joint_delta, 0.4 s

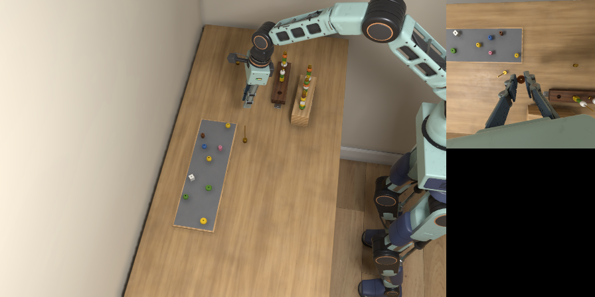R joints 2 43 -12 84 18 45 -37, 644 -85 143, 19 5 -98, 26 -97 0, 20. Torso joints 439. Base. Camera 483 1000 1468, 13 -55 -83, -98 -18 -3

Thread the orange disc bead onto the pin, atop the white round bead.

R523481447543518480597499
